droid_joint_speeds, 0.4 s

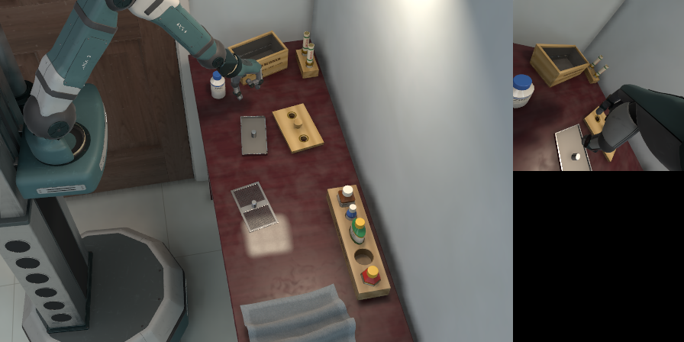R joints -25 32 119 -8 -8, 535 238 915, 4 -7 -100, 85 52 0, 30, tips 15 16 124, 16 78 125, 6 44 74. Torso joints 661. Base. Camera 429 -1009 2255, 6 58 -81, 99 -10 0

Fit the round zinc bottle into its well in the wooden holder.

[-0.47, 0.05, 0.00, -0.03, 0.03, 0.69, 0.000, 0.000, 0.000, 0.000, 0.000, 0.000, 0.000, 0.000, 0.000, 0.000, 0.000, 0.000, 0.000]
